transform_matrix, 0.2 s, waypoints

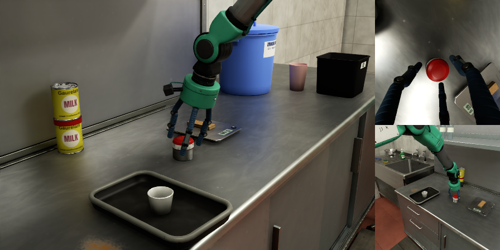R 642 690 48, 21 23 -95, 63 71 31, 86. Camera -496 857 482, 94 -15 -31, -16 -99 -1
matrix: -0.748 0.631 0.206 0.642 0.664 0.710 0.234 0.690 0.002 0.312 -0.950 0.048; gripper: 0.086

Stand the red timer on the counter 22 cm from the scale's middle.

matrix: -0.748 0.629 0.214 0.644 0.664 0.707 0.244 0.693 0.002 0.324 -0.946 0.039; gripper: 0.060
